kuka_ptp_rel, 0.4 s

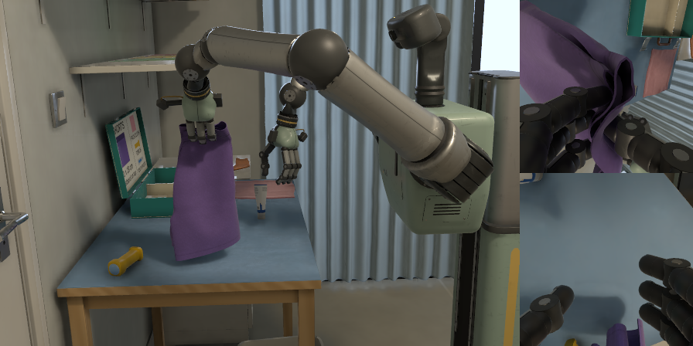R joints 153 63 -124 140 -81 22 25, 400 -292 967, 24 0 -97, -72 67 -17, 53, tips 0 -36 145, 23 35 147, 0 35 147, -23 35 147. L joints 131 18 -111 81 -35 49 -84, 579 -92 1129, 1 -66 -75, 0 -75 66, 2, tips 0 4 142, 23 -5 145, 0 -16 148, -23 -5 145. Torso joints 587. Base. Camera 439 1238 1352, 0 -97 -24, -100 0 -3

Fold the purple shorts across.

R: PTP_REL {A1 0.00, A2 -0.04, A3 0.02, A4 0.01, A5 0.02, A6 0.01, A7 0.05}
R: GRIP(52.5)
L: PTP_REL {A1 -0.49, A2 -2.05, A3 -0.54, A4 -0.17, A5 -0.31, A6 -1.21, A7 0.15}
L: GRIP(0.0)
